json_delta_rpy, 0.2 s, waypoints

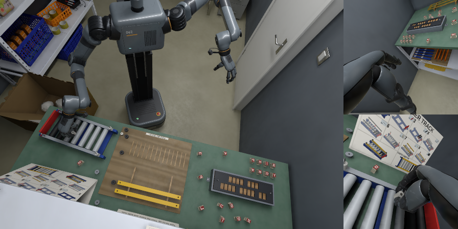R 475 -511 141, 0 1 -100, 66 -76 0, 10, tips 17 33 123, 25 60 124, 6 58 124, -13 42 56. L 399 442 324, 0 0 -100, -90 -43 0, 96, tips 17 13 122, 29 -106 123, 6 -107 125, -18 -107 121. Base. Camera 951 -139 1178, -39 20 -90, 29 95 9

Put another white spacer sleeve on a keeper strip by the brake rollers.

{"right": {"position": {"x": -17.1, "y": -53.4, "z": -0.1}, "rotation": {"roll": -0.1, "pitch": 0.0, "yaw": -0.2}, "grip": 0.00, "thumb": {"thumb_x": 0.2, "thumb_y": 5.5, "thumb_z": -1.0}, "index": {"index_x": 0.0, "index_y": -3.6, "index_z": -1.0}, "middle": {"middle_x": 0.0, "middle_y": -3.1, "middle_z": -1.1}, "ring": {"ring_x": 0.1, "ring_y": 0.0, "ring_z": -0.1}}, "left": {"position": {"x": 0.0, "y": -0.1, "z": 0.2}}}
